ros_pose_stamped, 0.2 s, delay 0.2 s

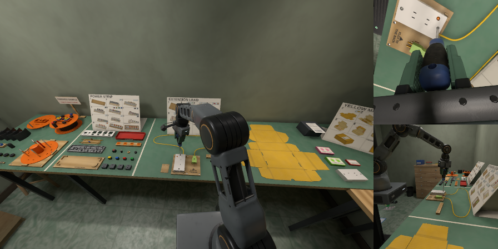R 527 176 203, -10 15 -98, 85 52 -1, 31. Base. Camera 24 161 745, 75 -4 -65, -6 -100 0
pose: {position: {x: 0.5275, y: 0.1761, z: 0.2030}, orientation: {x: -0.488, y: -0.868, z: -0.040, w: 0.078}}
gripper: {position: 0.0313}
base: {forward: 0.0000, left: 0.0000, turn_left: 0.000}

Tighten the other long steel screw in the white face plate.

pose: {position: {x: 0.5276, y: 0.1757, z: 0.2009}, orientation: {x: -0.803, y: -0.590, z: -0.066, w: 0.052}}
gripper: {position: 0.0219}
